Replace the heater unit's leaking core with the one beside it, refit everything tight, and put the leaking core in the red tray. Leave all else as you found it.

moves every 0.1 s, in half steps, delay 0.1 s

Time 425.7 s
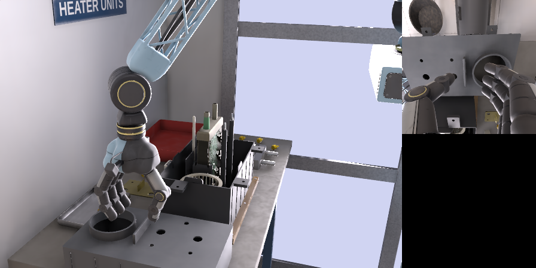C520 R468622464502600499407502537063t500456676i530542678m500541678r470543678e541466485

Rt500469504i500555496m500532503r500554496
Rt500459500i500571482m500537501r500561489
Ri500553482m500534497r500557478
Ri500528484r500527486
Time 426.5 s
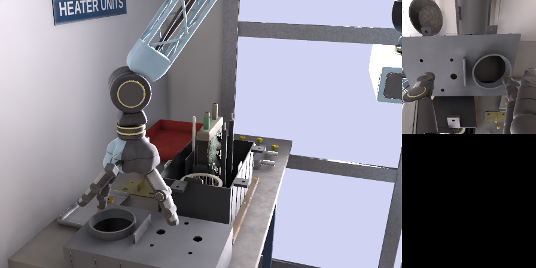C520 R468622464502600499407502537152t500409676i530621660m500590679r470623659e541466485

R503490507t500507500i500503497m500493500
R507484512t500509500m500491500
R509480518t500510500m500491500
R513478527t500509499m500490499
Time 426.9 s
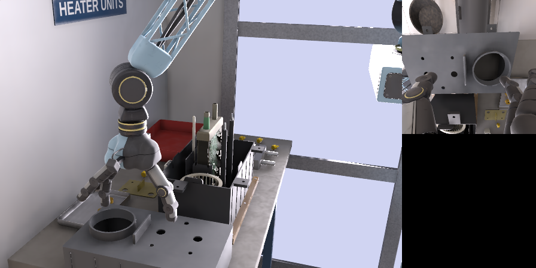C520 R469620465502600499407502537142t500416677i530624657m500581679r470624657e541464486

R517474538501500502500t500508499m500490499
R523470547t500506499m500490499
R526468550500498500500t500506500m500490500
R525470552500498500500t500507500m500490500
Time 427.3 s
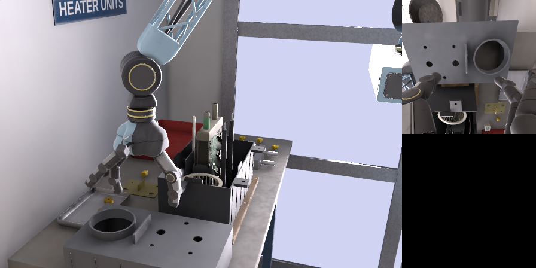C520 R473614473500600499407501537120t500426676i530624657m500568678r470624657e544457490

R527472556t500508500m500489500
R528472555t500508500m500489500
R528470555500498500500t500509500m500488500
R528472555502498499500t500509500m500488500
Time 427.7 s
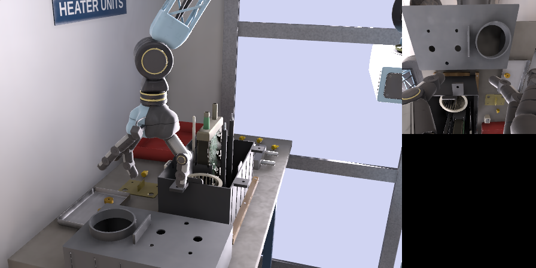C520 R478608484500600499407500536098t500434676i530624657m500555678r470624657e547448497

R527474556t500509500m500488500
R527474556t500509500m500490500
R527476558500498500500t500509500m500495500
R529474557501498502500t500509500m500497500
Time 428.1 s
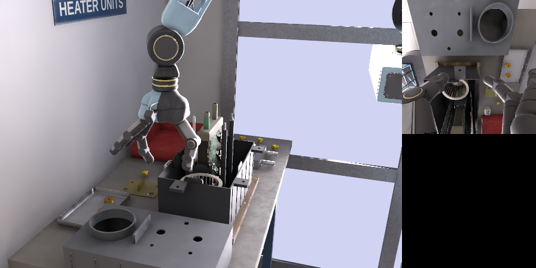C520 R484603495500600500406500535075t500443676i530624657m500542678r470624657e550441503

R529474557t500509500m500498500
R529474557t500510500
R527476558t500503499i500499501m500493499r500499500
R527476558502498499500t500514498i500495504m500477495r500496503
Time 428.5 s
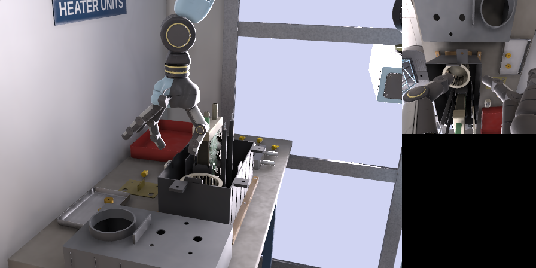C520 R490598507498600500406499534063t500454676i530624657m500540678r470624657e555434511

R529476557t500502500i500501500m500501500r500501499
R529476557500498500500t500504500i500501499m500502501r500502499
R529476557t500499501i500503498m500512503r500502498
R528476560500498500500
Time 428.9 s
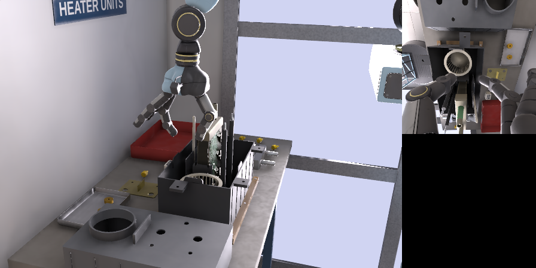C520 R495593518498600500406498533052t500459675i530624658m500534677r470625657e559428518

R528476555
R529478557503500501500m500502500
R527478558503500501500
R529480557
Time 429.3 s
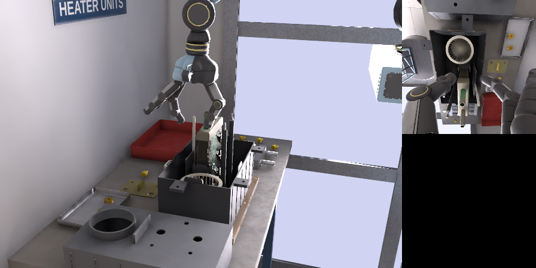C520 R501589530497600501406497533057t500459676i530625657m500539678r470624657e564422525

R529482557500498500500
R529484557
R527484556500498500500
R524488549
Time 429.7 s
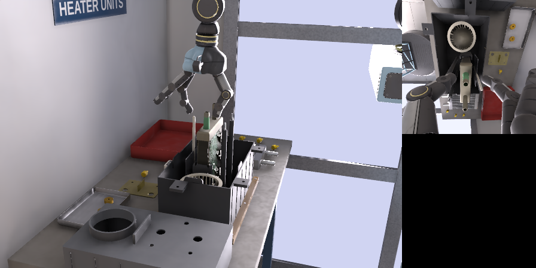C520 R507585541496600501405496532057t500459676i530625657m500539678r470624657e569418532

R518494536
R514500525
R510504520
R506504515
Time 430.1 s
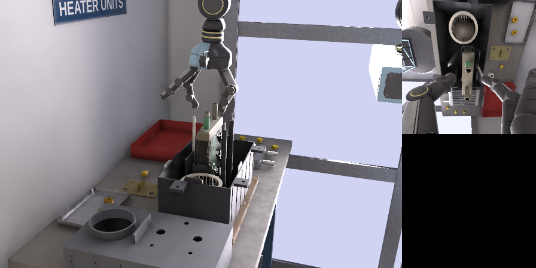C520 R511584548496600501405496531058t500459676i530625657m500539678r470624657e572416537

hold
hold
R500500500
hold
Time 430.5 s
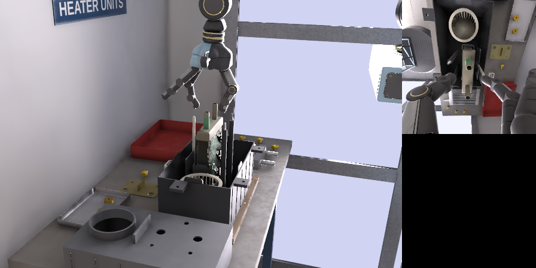C520 R511584550497600501405496531058t500459676i530625657m500539678r470624657e572416538

R500502500501500502500
R500512500
R499526498
R499544498
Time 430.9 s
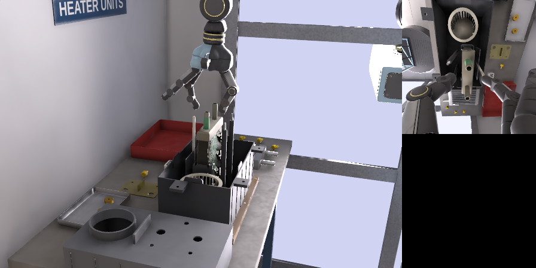C520 R511586550496600501405495531058t500459676i530625657m500539678r470624657e572417538

R499554498500498500500
R501556497
R500554500
R500544500
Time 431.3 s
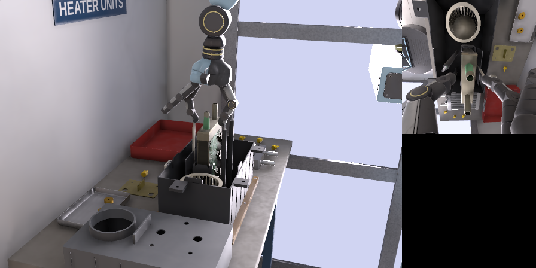C520 R511596549496600501405496530058t500459676i530625657m500539678r470624657e564422538

R500534500
R500518500
hold
hold
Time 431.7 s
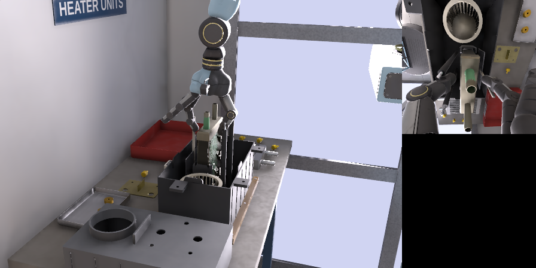C520 R511602549496600501405496530058t500459676i530625657m500539678r470624657e559427539

hold
Rt500504500m500496500
Rt500505500m500494500
Rt500505500
Rt500506500m500494500
Rt500506500m500494500
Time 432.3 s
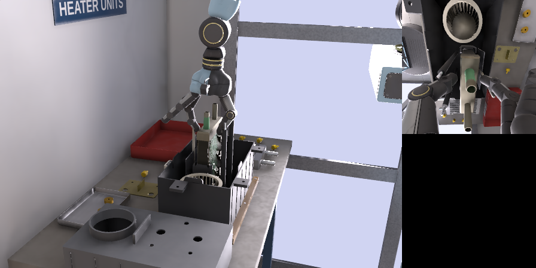C520 R511602549496600501405496530049t500462676i530625657m500535678r470624657e559427539

Rt500506500m500494500
Rt500506500m500494500
Rt500506500m500494500
Rt500501499m500498499
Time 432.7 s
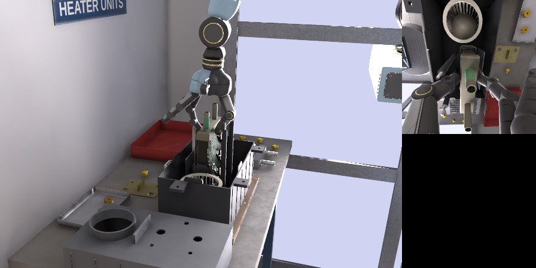C520 R511602549496600501405496530036t500469676i530625657m500528678r470624657e559427539

Rt500513496i500498502m500480493r500498502
Rt500525490i500495505m500462482r500496504
Rt500535484i500492507m500450472r500493506
R500492500i500492507m500452473r500492506
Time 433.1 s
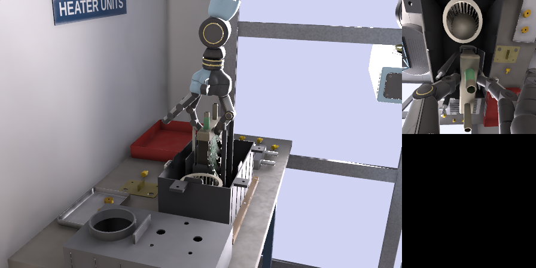C520 R511603549496600501405496530031t500471676i530621660m500525678r470622659e559427539

R501476502t500534485i500492506m500451473r500492506
R500450500503500501500i500492506r500492506
R500420500504500500500i500493505m500451472r500492505
R501398497504500499500i500493504r500492505
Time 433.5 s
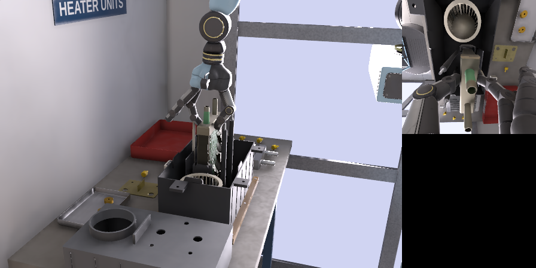C520 R511597549495600502405495530031t500471675i530612668m500525678r470612667e562425538

R501388497504500499500i500497502r500492505
R500388500506500498500i500496502r500492505
R499390498506500498500i500495503r500492504
R499390498506502498500i500496502r500492504
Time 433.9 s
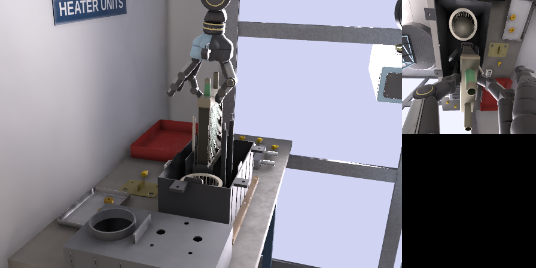C520 R511576549496600505405495530031t500471675i530606671m500525678r470602673e577413533

R500388500i500496502r500494503
R500384504503498497500
R496382510503494497500i500497502r500498501
R490386523502484499500
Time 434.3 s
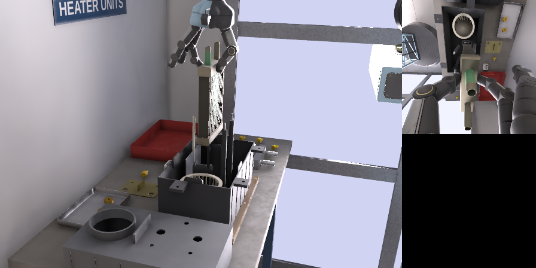C520 R511553550497600507405495529031t500471675i530601674m500525678r470595676e592404530

R482392542502474499500
R474412564501460497500i500500499
R463438586501446497500
R457470599501438497500i500500499
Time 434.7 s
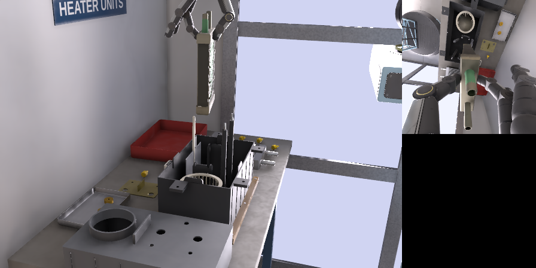C520 R507534559496600507400495508031t500471675i530599675m500525678r470595676e602399533

R455496604502436499500i500496502
R456516601502436499500
R456530601500436500500
R458540600500436500500
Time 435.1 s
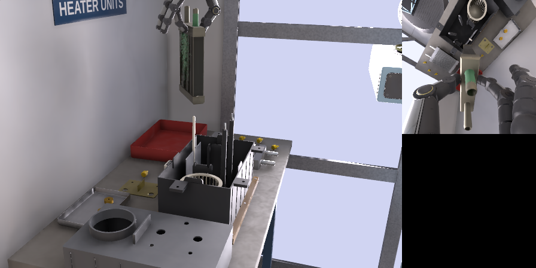C520 R497534579494600504407496464031t500471675i530596676m500525678r470595676e596403543

R460546600503438501500
R460552595503438501500
R461558591503440501500
R463566586501444502500
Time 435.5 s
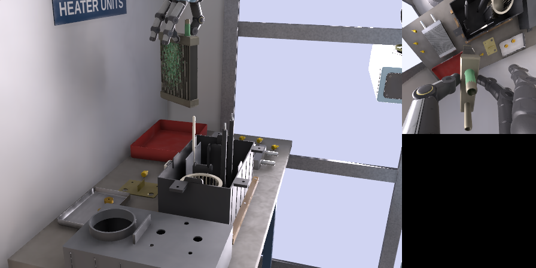C520 R489545599493600501431496427031t500471675i530595676m500525678r470595676e585412559

R467574580501450502500e451562573
R470582572501454502500
R474590560503460501500
R480596547503468501500
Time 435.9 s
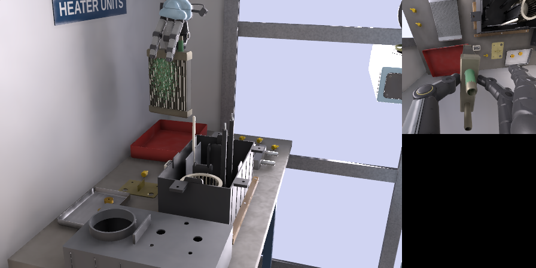C520 R482561615493600498460495408031t500471675i530595676m500525678r470595676e575425575

R485598532503478501500
R490588519501488502500
R496564506501494502500
R500534500
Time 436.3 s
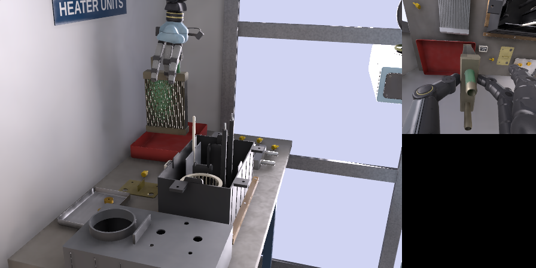C520 R479580621494600497473495404031t500471675i530595676m500525678r470595676e567438585

R501510497
hold
hold
R501494497501500502500
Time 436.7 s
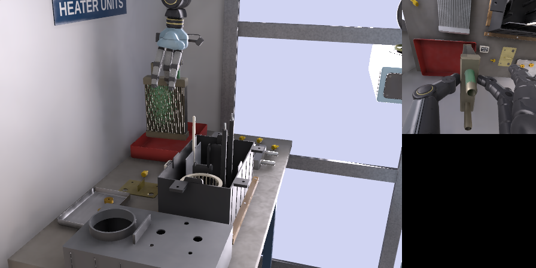C520 R480583621494600497474496404031t500471675i530595676m500525678r470595676e565441586

hold
hold
R499508496501500502500
R497524493
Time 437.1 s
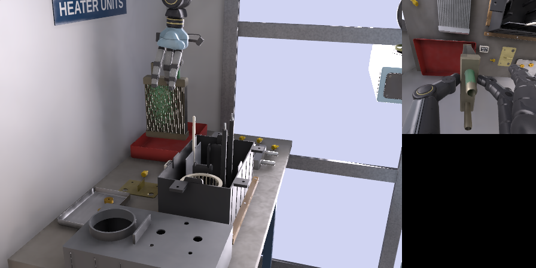C520 R480583621493600497474496404031t500471675i530595676m500525678r470595676e565440586

R496544489
R496554491
R499560496
R500556500
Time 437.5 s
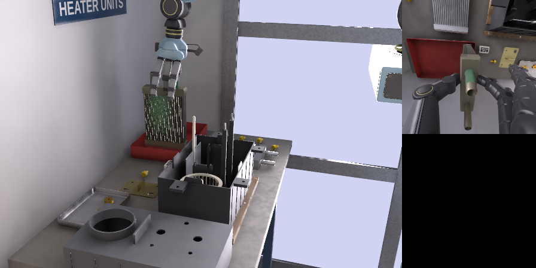C520 R479593619493600497474496404031t500471675i530595676m500525678r470595676e562445587

R500544500
R502528499501498502500
R502516499
R503510501
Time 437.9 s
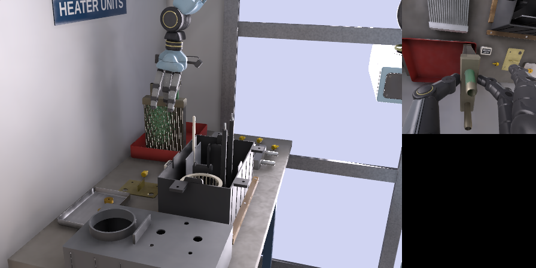C520 R479602619493600497475496403031t500471675i530595676m500525678r470595676e559451589

R500504500
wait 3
R500504500t500518494m500473489
Rt500500501m500499500
Rt500499500m500500501
Rm500499500
